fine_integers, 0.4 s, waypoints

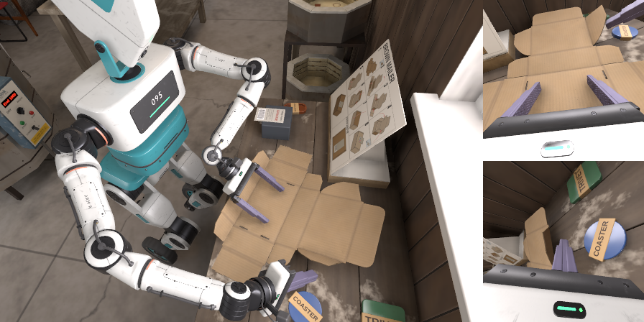R 722 -201 815, 50 65 -57, -10 -62 -78, 0. L 532 -21 779, 82 0 -58, 0 -100 0, 120. Base. Camera 716 -472 1634, -33 52 -79, 89 45 -7
72233,-20147,81541,-21991,3935,-5376,0,53201,-2146,77927,27898,-37,14407,11967,0,0,0

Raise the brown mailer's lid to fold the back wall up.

72830,-16732,77927,-20477,6631,-3767,0,52880,-1971,76170,28225,-41,13756,11967,-8,1,1
